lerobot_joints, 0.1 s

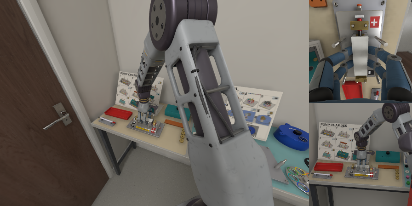R joints -6 33 105 0 42 -134, 823 54 61, 0 0 -100, -76 64 0, 28, tips 18 -22 146, 18 22 146, -18 22 147, -18 -22 146. Torso joints 410. Base. Head -18 33. Camera 297 162 541, 80 -26 -54, -31 -95 0
{"j1.pos": -5.8, "j2.pos": 32.6, "j3.pos": 105.5, "j4.pos": -0.3, "j5.pos": 41.9, "j6.pos": -133.9, "grip.pos": 22, "thumb_x.pos": 18.4, "thumb_y.pos": -22.2, "thumb_z.pos": 146.3, "index_x.pos": 18.4, "index_y.pos": 22.0, "index_z.pos": 146.2, "middle_x.pos": -18.4, "middle_y.pos": 21.6, "middle_z.pos": 146.7, "ring_x.pos": -18.4, "ring_y.pos": -22.5, "ring_z.pos": 146.4, "t1.pos": 409.6, "forward.pos": 0.0, "left.pos": 0.0, "turn_left.pos": 0.0, "pan.pos": -18.3, "tilt.pos": 32.9}

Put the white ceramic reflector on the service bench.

{"j1.pos": -5.8, "j2.pos": 32.5, "j3.pos": 105.5, "j4.pos": -0.3, "j5.pos": 41.9, "j6.pos": -133.9, "grip.pos": 10, "thumb_x.pos": 18.4, "thumb_y.pos": -8.6, "thumb_z.pos": 141.5, "index_x.pos": 18.4, "index_y.pos": 2.5, "index_z.pos": 139.5, "middle_x.pos": -18.4, "middle_y.pos": 1.1, "middle_z.pos": 139.1, "ring_x.pos": -18.4, "ring_y.pos": -2.9, "ring_z.pos": 139.7, "t1.pos": 409.6, "forward.pos": 0.0, "left.pos": 0.0, "turn_left.pos": 0.0, "pan.pos": -18.1, "tilt.pos": 32.9}
